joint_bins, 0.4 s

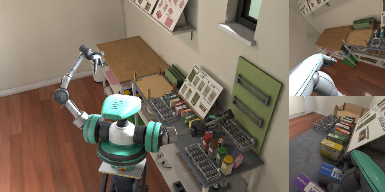R joints 94 65 -102 30 145 -91 -70, 474 -546 73, -26 32 -91, 78 63 0, 32, tips 15 15 124, 15 79 125, 6 43 74, -10 40 66, -22 39 60. L joints 8 138 49 79 125 -96 25, 393 268 577, 0 0 -100, -100 0 0, 96, tips 15 12 123, 21 -106 124, 4 -106 125, -13 -107 122, -28 -104 102. Torso joints 219. Base. Camera -1122 -465 1543, 77 21 -60, 23 -97 -4

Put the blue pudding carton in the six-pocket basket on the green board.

128 128 128 128 128 128 128 58 128 133 128 128 122 128 128 128 128 128 128 128 128 128 128 128 128 128 128 128 128 128 255 128 128 128 128 128 128 128 128 128 128 128 128 128 128 128 128 128 128 128
